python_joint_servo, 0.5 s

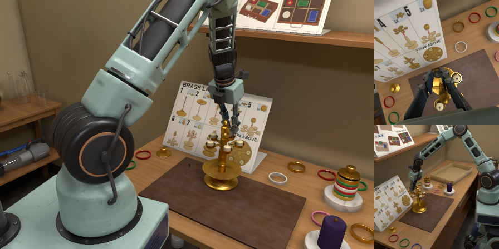R joints 35 38 35 100 -45 35 -136, 617 -114 207, 32 -12 -94, -34 -94 0, 21. Torso joints 410. Base. Camera -314 -284 624, 86 31 -41, 35 -94 2
arm.servo_j([0.612, 0.668, 0.607, 1.741, -0.787, 0.612, -2.366])
arm.gripper.move(0.021)
torso.move(0.410)
base.move(0.000, 0.000, 0.000)

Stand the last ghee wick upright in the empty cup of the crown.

arm.servo_j([0.611, 0.678, 0.601, 1.736, -0.792, 0.605, -2.364])
arm.gripper.move(0.011)
